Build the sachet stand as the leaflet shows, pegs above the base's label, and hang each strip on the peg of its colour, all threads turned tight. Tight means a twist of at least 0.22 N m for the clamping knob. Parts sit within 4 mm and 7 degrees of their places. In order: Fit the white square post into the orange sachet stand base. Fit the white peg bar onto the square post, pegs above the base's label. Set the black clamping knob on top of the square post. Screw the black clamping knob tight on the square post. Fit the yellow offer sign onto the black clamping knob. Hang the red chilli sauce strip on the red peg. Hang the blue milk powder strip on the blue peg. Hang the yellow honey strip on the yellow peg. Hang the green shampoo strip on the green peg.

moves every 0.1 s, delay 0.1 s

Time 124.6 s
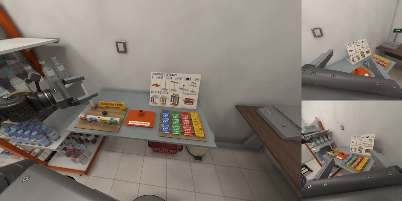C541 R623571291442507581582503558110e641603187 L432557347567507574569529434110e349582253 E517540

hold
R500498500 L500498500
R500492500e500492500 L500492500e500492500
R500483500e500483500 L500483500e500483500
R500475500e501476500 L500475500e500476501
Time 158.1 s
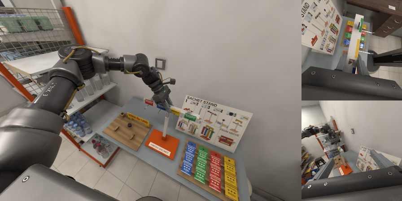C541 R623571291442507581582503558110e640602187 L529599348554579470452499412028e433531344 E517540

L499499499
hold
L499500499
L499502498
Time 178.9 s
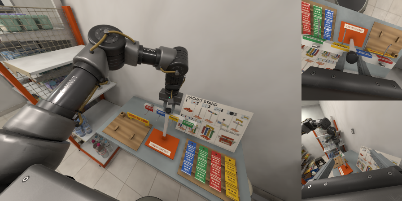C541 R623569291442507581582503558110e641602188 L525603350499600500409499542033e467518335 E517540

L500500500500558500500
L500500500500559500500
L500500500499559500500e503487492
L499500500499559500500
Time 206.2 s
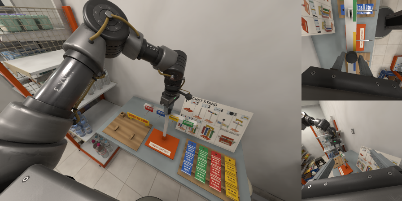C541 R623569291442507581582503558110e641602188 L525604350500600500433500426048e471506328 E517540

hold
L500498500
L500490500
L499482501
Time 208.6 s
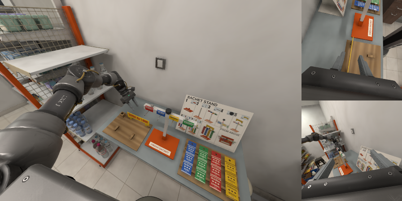C541 R623569291442507581582503558110e641602187 L470639390552580471451501413041e424553345 E517540

L495525503499498499500
L499518500
L500509500
hold
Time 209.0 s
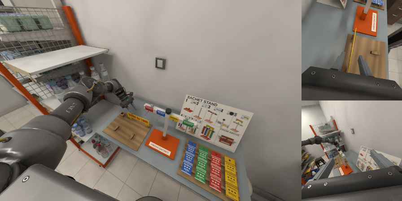C541 R623569291442507581582503558110e641602188 L467650392554579471453500412041e428565345 E517540

hold
hold
L505506497499499499500
L510513493499498499500
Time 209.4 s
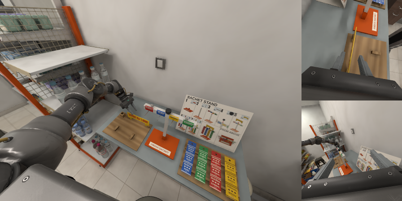C541 R623569291442507581582503558110e641602188 L467651392554579471453500412041e428565345 E517540

L515521490
L516522491
L515521492
L512517494500500500460
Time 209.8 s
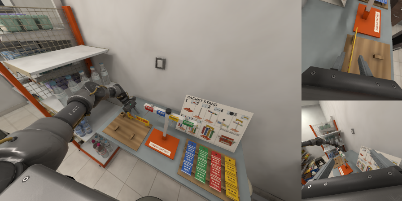C541 R623569291442507581582503558110e641602188 L473659388555578471454499411041e429570344 E517540

L509513495
L507510496
L504506498
hold
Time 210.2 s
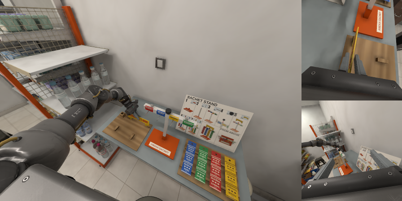C541 R623569291442507581582503558110e641602188 L476664387555578471454499411009e431574344 E517540

hold
hold
hold
L500491500
L501480500
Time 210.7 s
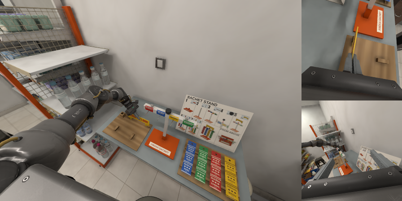C541 R623569291442507581582503558110e641602188 L476664386555578471454499411002e432574344 E517540

L503468499500499499500
L505462498501497499500
L512455496502495500500
L519451494503494501500
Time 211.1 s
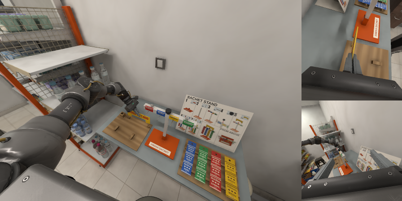C541 R623569291442507581582503558110e641602188 L478651386556578474457501410002e425564345 E517540

L526449493503494501500e480467498
L529450493504495500500
L530452495504496501500
L532451498503498501500
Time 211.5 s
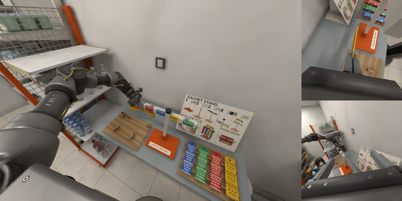C541 R623569291442507581582503558110e641602188 L488631383557580482464505407002e417550344 E517540

L533453497502500502500
L534454496502502502500
L534454491501504502500
L534455486500504501500
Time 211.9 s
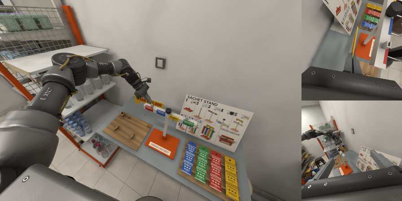C541 R623569291442507581582503558110e641602188 L502612382555582485464508407002e421538344 E517540

L533457478499504500500
L530460472498504500500
L528463465497504499500
L527466461497504499500
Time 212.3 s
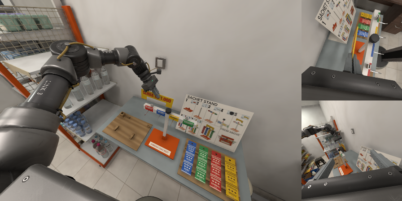C541 R623569291442507581582503558110e641602188 L515595373553582481459506409002e429528343 E517540

L526471458496503498500
L524475458495503498500
L520481462496503498500
L516488467497502498500
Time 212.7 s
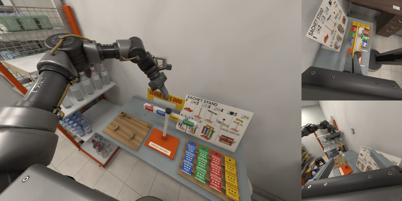C541 R623569291442507581582503558110e641602188 L525583357554580474455502411002e430523341 E517540

L511498477497501498500
L506505486
hold
hold
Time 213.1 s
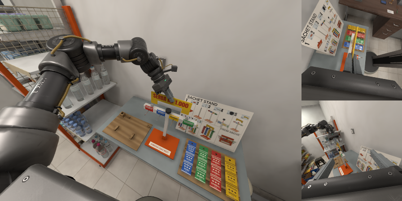C541 R623569291442507581582503558110e641602188 L529583348555578471454500411002e431524342 E517540

L500500500
hold
hold
L500501500
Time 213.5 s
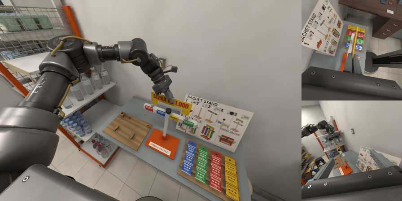C541 R623569291442507581582503558110e641602188 L529583348555578471454500411002e431524342 E517540

L500504499
L500506499500501500500
L500506499
L500505499
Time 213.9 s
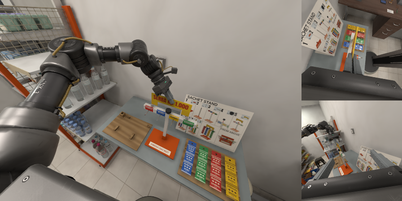C541 R623569291442507581582503558110e641602188 L529585348555578471453500412002e431525342 E517540

L500506499
L499506500
L499506500
L500506500
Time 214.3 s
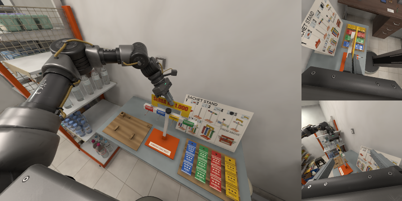C541 R623569291442507581582503558110e641602188 L529587347555578471453500412002e431526342 E517540

L500506500
L500506500
L500506500
L500506500
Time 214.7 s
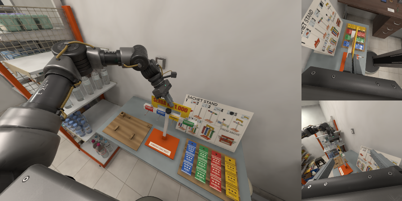C541 R623569291442507581582503558110e641602188 L529590347555578471453500412002e431528343 E517540

L499505500
hold
hold
L500503500
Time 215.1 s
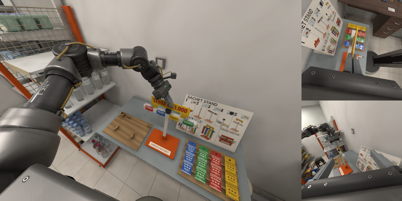C541 R623569291442507581582503558110e641602188 L529591348555578471453501412002e431528343 E517540

hold
L500500501500500500500
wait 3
L500500500500500500529
hold
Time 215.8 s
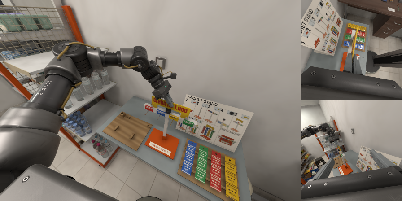C541 R623569291442507581582503558110e641602188 L529590348555578471453501412002e431528343 E517540

hold
hold
hold
L496496501
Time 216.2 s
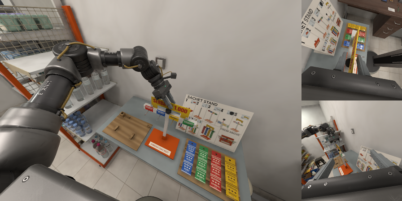C541 R623569291442507581582503558110e641602188 L529591348555578471453500412031e431528343 E517540

L491490503
L486482507
L481475509500500501539
L474471509500499501500
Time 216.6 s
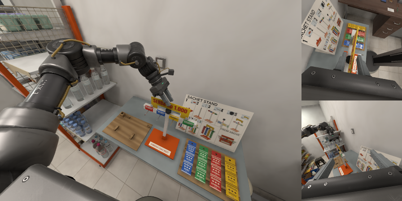C541 R623569291442507581582503558110e641602188 L525586349555578471453501412031e429526342 E517540

L466469508501498502500
L461472506
L462478503500500499500
L469486500499502498500
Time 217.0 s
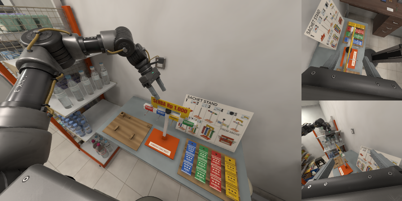C541 R623569291442507581582503558110e641602188 L512574353554580473455501411070e419519338 E517540

L478491500
L488495500
hold
L500499499
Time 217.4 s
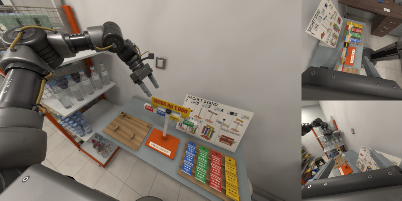C541 R623569291442507581582503558110e642602188 L504571352555578471453501412070e411518335 E517540

hold
hold
B500500499
B500500492
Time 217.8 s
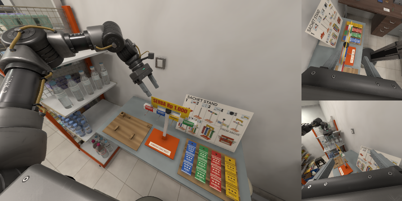C541 R623569291442507581582503558110e641602188 L504570352555578471453501412070e411517335 E517540

B500500480
R501500499 B500500466
R502500498 L502500499 B500500453
L503500499 B500500443
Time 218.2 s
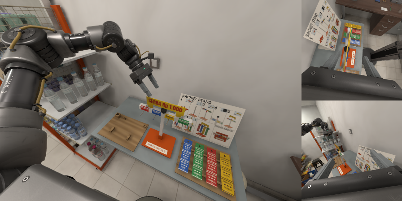C541 R623569291442507581582503558110e642602190 L504571352555578471453501412070e409517333 E517540

B500500434
R501500499 B501500427
R500500499 L500500499500501500500 B501500422
R500500499 B501500419
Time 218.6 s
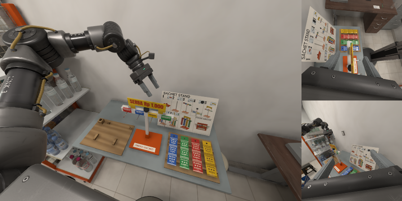C541 R624569290442507581582503558110e642601192 L504571352555578471453501412070e408517333 E517540

B500500420
B501500424
B501500430
B501500437
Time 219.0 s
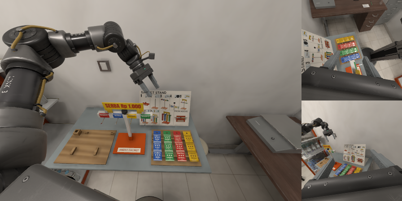C541 R623569290442507581582503558110e642602191 L504571352555578471452501412070e408517333 E517540

B500500447
R498500501 B501500459
L498499500 B501500472
L498500501500499500500 B501500486
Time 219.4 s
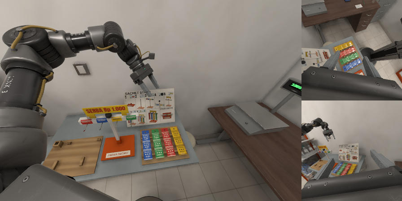C541 R623569290442507581582503558110e641602189 L504571352555578471452501412070e410517335 E517540

R498499502 L497500501 B497500495
R498499502 B488500501
B475500502
B464500505
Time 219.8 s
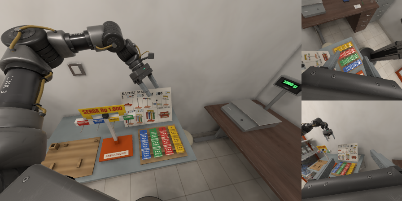C541 R623569290442507581582503558110e642601187 L504571352555578471453500412070e411517334 E517540

B453500507
B445499507
L498500499500500500500 B437499506
B434499505
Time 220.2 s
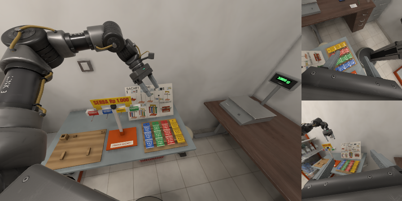C541 R623569291442507581582503558110e642601190 L504571352555578471453500412070e412517338 E517540

B431499503
B430499503
B433499502
B437499501
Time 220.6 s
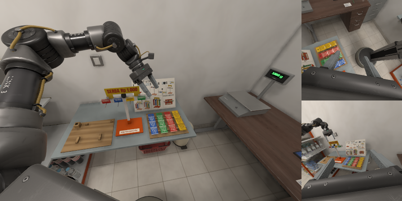C541 R623569291442507581582503558110e642602191 L504571352555578471453500412070e412517339 E517540

L500500501 B445499501
B452499500
B463499499
B475499498
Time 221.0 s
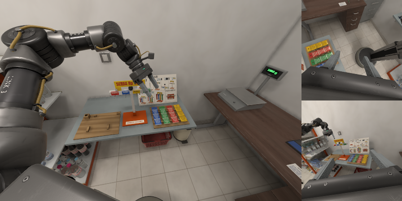C541 R623569291442507581582502558110e642602190 L504570352555578471453501412070e412517338 E517540

B487499498
B496499501
B500499508
B500499519
